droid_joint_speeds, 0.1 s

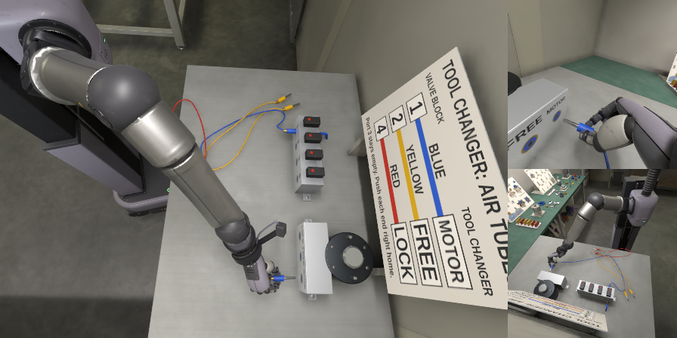R joints 132 39 -38 84 47 13 20, 422 -649 52, 55 -17 -82, -30 -95 0, 0, tips 13 31 104, 13 52 106, 6 37 54, -8 29 54. Torso joints 755. Base. Camera 342 -598 705, 14 33 -93, 97 -25 5

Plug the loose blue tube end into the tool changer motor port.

[-0.31, -0.12, 0.00, -0.25, 0.26, -0.21, 0.01, 1.00, 0.000, 0.000, 0.000, 0.000, 0.000, 0.000, 0.000, 0.000, 0.000, 0.000, 0.000, 0.000, 0.000, 0.000, 0.000, 0.00]
